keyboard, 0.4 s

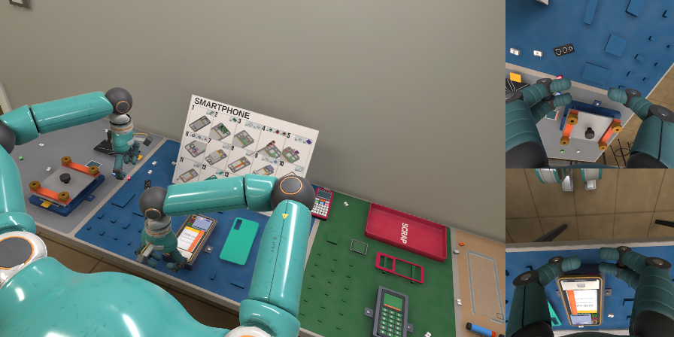R -157 844 575, 0 100 0, -94 0 34, 23, tips 0 -21 130, 12 19 130, -12 20 131. L -310 773 857, -2 100 -4, -8 -4 -100, 47, tips 0 33 130, 12 -32 131, -12 -32 131. Base. Camera 881, 6 65 76, 100 -9 0

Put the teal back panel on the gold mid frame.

R> a1 z33 thumb 0 -23 15 index 0 24 15 middle 0 23 15
